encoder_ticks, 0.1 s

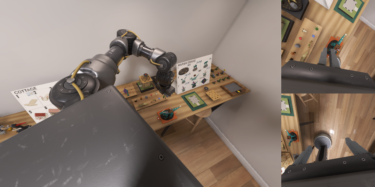R joints 131 33 -122 104 -75 31 156, 513 -280 449, 0 0 -100, 0 -100 0, 110. L joints 86 44 -99 120 -72 -24 -18, 496 248 219, 29 -9 -95, -5 -100 7, 10. Torso joints 921. Base. Head 50 53. Camera 98 57 759, 39 47 -80, 77 -64 0
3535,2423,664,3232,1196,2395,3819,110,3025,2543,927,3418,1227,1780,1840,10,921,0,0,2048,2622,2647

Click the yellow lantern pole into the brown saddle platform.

3534,2423,664,3233,1197,2394,3821,110,2994,2458,901,3390,1265,1700,1744,0,922,0,0,2048,2621,2647
